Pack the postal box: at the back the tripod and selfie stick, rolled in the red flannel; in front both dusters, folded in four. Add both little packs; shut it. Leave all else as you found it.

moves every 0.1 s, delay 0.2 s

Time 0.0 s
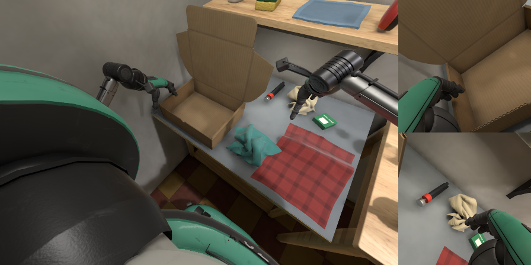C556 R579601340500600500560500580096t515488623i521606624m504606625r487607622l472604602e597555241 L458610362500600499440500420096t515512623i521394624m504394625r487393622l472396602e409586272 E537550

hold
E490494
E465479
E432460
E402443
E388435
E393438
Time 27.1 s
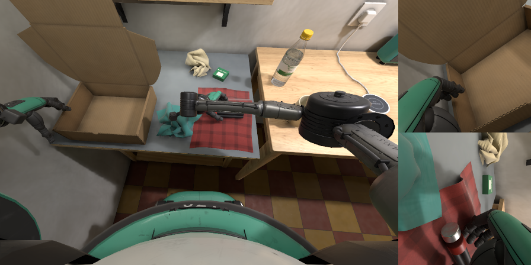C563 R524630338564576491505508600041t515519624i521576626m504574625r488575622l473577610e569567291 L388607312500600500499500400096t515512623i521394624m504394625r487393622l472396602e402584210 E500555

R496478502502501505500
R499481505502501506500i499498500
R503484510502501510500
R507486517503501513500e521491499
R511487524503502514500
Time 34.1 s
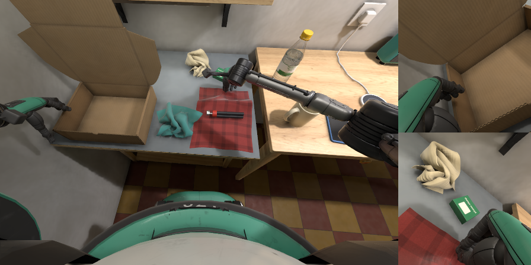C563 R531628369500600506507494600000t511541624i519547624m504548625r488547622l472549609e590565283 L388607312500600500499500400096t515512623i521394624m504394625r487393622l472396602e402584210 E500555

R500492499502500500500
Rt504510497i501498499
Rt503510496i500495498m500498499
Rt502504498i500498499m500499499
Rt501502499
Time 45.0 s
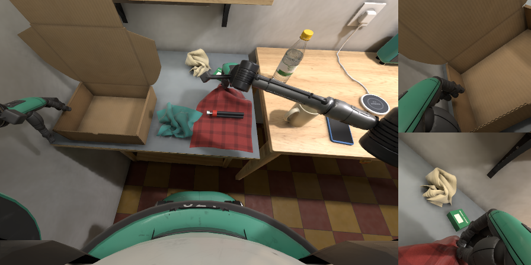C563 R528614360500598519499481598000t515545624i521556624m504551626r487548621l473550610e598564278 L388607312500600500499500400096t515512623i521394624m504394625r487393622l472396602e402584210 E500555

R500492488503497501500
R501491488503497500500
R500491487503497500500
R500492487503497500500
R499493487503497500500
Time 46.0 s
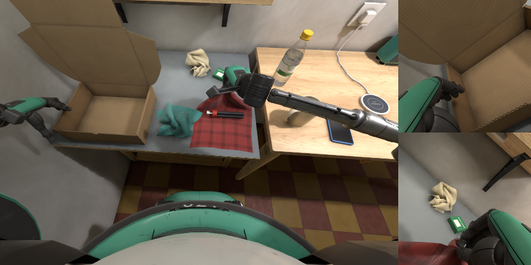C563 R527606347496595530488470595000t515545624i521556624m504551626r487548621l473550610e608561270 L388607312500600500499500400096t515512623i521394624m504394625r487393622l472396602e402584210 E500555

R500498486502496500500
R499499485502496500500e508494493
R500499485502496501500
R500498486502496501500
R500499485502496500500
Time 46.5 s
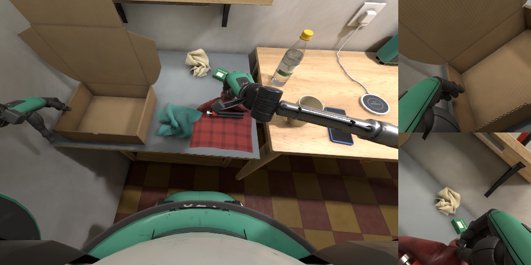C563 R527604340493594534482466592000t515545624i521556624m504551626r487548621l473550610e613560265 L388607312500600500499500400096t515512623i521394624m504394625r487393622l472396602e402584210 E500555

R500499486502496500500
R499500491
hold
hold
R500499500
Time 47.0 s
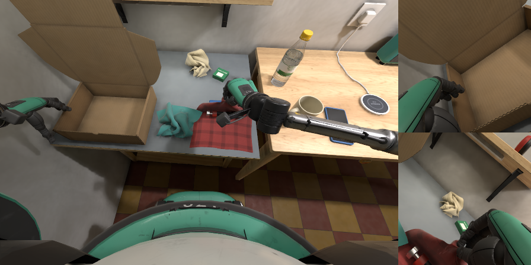C563 R527604334491593536476463590000t515545624i521556624m504551626r487548621l473550610e616558261 L388607312500600500499500400096t515512623i521394624m504394625r487393622l472396602e402584210 E500555

hold
hold
hold
hold
hold
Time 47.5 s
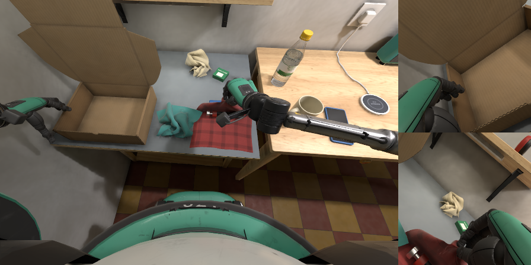C563 R527604334491593536477463590000t515545624i521556624m504551626r487548621l473550610e616558261 L388607312500600500499500400096t515512623i521394624m504394625r487393622l472396602e402584210 E500555

hold
hold
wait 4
R500500499501500500500 L502499500r500501500
R501502496503500501500 L512494501500503500500t500494501i500506501m500506500r500506500l500504502
R502504493505500502500 L523489502500506500500t500489501i500511501m500512500r500512500l500509504
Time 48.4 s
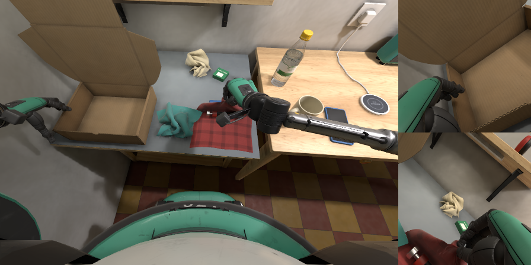C563 R527604334491593536477463590000t515545624i521556624m504551626r487548621l473550610e616558261 L388607312500600500499500400096t515512623i521394624m504394625r487393622l472396602e402584210 E500555

R502504491505500502500 L528487503500507500500t500489501i500512501m500512500r500512500
R501504491505500501500 L530488504500507500500t500488500i500512500m500512500r500512500
R501504491506501501500 L529488505500507500500t500488500i500511500m500512500r500512500l501505503
R501504491506501501500 L529489505500507500500t500488500i500511500m500512500r500512500l501509503
R501504492505500502500 L529491505500507500500t500497500i500501500m500503500r500506500l501509503
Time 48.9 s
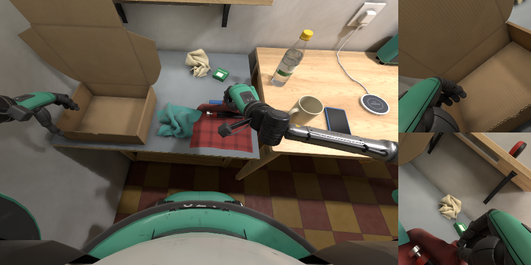C563 R527606331489590543478456587000t515545624i521556624m504551626r487548621l473550610e617560257 L399602313500600500490500401077t515500624i521408626m504407625r488407622l472404606e401583212 E500555

R501504493505500502500 L530493505501507499500t500491500i500504500m500501500r500505500l500510501
R501505494506500501500 L530495505500507499500t500499500i500502500m500502500r500502500l500503500
R501504494506500501500 L530496506500506500500t500496500i500504500m500505500r500504500l500504500
R501504494504500501500 L530498507500504500500t500498500i500504500m500505500l500502500
R501504494503501501500 L531499508t500492499i500504499m500501499l500503500
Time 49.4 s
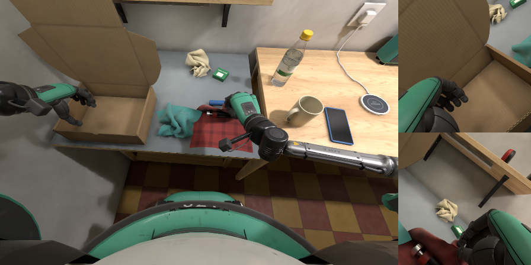C563 R528608327487584552480446582000t515545624i521556624m504551626r487548621l473550610e618562253 L415598316500600500477500403055t515487624i521418626m504416625r488419622l473417609e398583217 E500555

R501504495503501501500 L531500508499500500500t501479497i500511499m500504499
R501504495503500501500 L531500508t500498500i500502500m500501500
R501504495503500501500 L531500509499500500500t500506501i500498501
R501504495503501501500 L532500509499500500500
R501504496503501501500 L532500510499500500500i500497500
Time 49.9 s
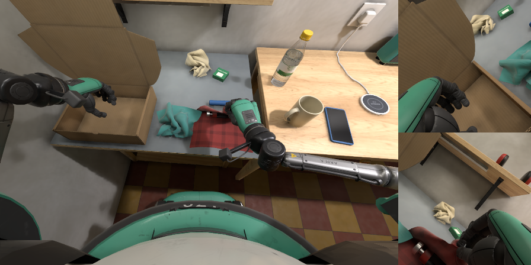C563 R528610324486580558481440578000t515545624i521556624m504551626r487548621l473550610e618563250 L432598320499600499474498404034t516473623i521427625m504422625r488421622l473419609e397583226 E500555

R501504496503501500500 L532500511499500500500
R501503496503500500500 L532501511499500500500
R500503496503500501500 L532502511499500500500
R501504496503501501500 L532502512499500500500
R501504496503501501500 L533502513499500500500
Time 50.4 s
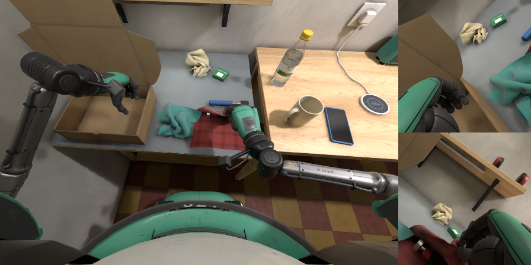C563 R529612322486577563483436575000t515545624i521556624m504551626r487548621l473550610e618565248 L449598325498600496474496404048t515485625i521421625m504421625r488421622l473419609e401586240 E500555

R501504497503500501500 L533503513499500500500
R501504497503500501500 L533503514499500500500
R500504497503501501500 L533504514499500500500
R500504498503501501500 L533505514
R501504499503500500500 L534506515499500500500
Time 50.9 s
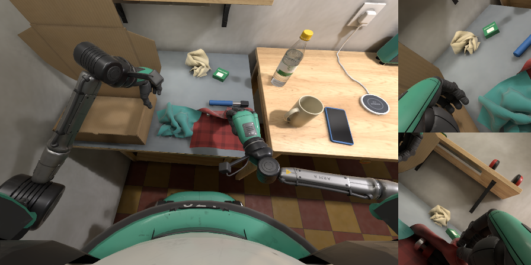C563 R529614321485573567484431571000t515545624i521556624m504551626r487548621l473550610e618566246 L466600332498600493474493404048t515485625i521421625m504421625r488421622l473419609e412589254 E500555

R501503498503500500500 L532505514
L520503509
hold
hold
L499500499
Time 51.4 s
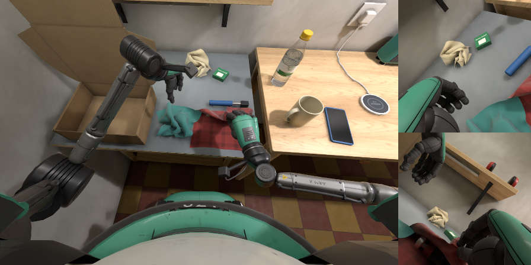C563 R529615320485569570486428568000t515545624i521556624m504551626r487548621l473550610e616568245 L482603339497600492474491404048t515485625i521421625m504421625r488421622l473419609e424589264 E500555

hold
hold
R501500501
hold
hold
R500500500
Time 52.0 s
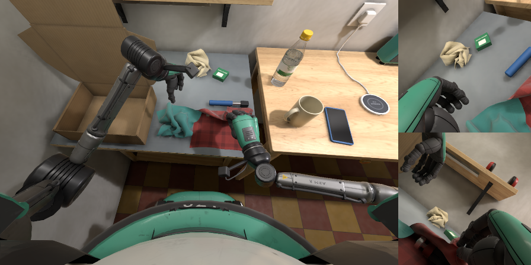C563 R529615320485569570486428568000t515545624i521556624m504551626r487548621l473550610e617568246 L482603339498600492474492404048t515485625i521421625m504421625r488421622l473419609e424589264 E500555

hold
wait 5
L513500506499499500500t500499500i500501500m500501500r500504500l500504500
L526501512498497500500t500491499i500504500m500502500
L531502514498496500500t500497500i500502500r500502500l500502500
L530504513499496500500t500494499i500503500r500501500l500501500e522494518
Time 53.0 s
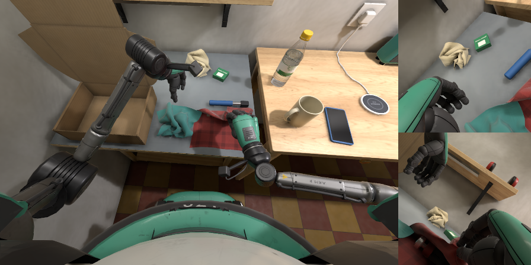C563 R530615320485569571485428568000t515545624i521556624m504551626r487548621l473550610e617568246 L486603341498600491475491404048t515484625i521422625m504422625r488423622l473421609e426589266 E500555

L529505512499496500500t501484497i500509499m500506499e513488520
L528505511499496500500t500498500i500502500m500501500e509484522
L527505510499496500500t499505501m500501500e510484520
L526508509499496500500e512487517
L525508508500495500500e517491512
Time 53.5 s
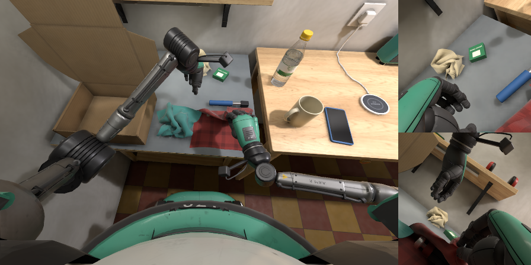C563 R530615320485569571486428568000t515545624i521556624m504551626r487548621l473550610e617568246 L502605347498599487483487402030t516472623i521429625m504426625r488425622l473423609e437584277 E500555

L525509506499496500500t500502500
L524510505500497500500
L523512504500497499500
L522516503500497499500
L522519503501497500500
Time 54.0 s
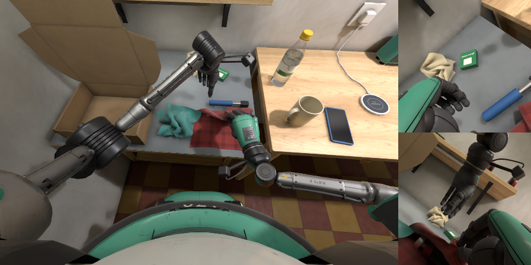C563 R530615320485569571486428568000t515545624i521556624m504551626r487548621l473550610e617568246 L515611351498599486490486402040t515481625i521426625m504425625r488425622l473423609e446579283 E500555

L521521502501497500500e514494504
L519521501500497500500e509490508
L511513501e505493506
Le501498502
hold
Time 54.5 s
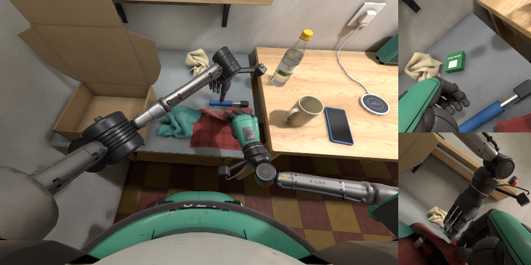C563 R530615320485569570486428568000t515545624i521556624m504551626r487548621l473550610e617568246 L526621352499599485495485401040t515481624i521426625m504425625r488425622l473423609e455577284 E500555

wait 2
L500500500
hold
L500502500501499500500
L500504499
L500506499501500500500
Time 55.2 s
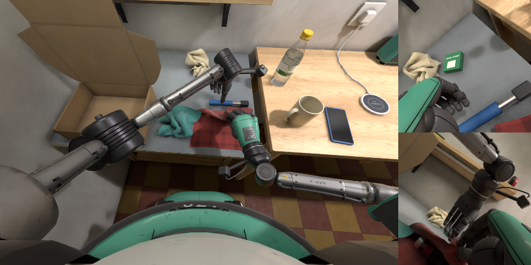C563 R530615320485569571486428568000t515545624i521556624m504551626r487548621l473550610e617568245 L526621352499599485495485401040t515481624i521426625m504425625r488425622l473423609e456576285 E500555

L500506500502500500500
L500506500
L500505500501500500500
L500505499501500500500
L501505499502500499500
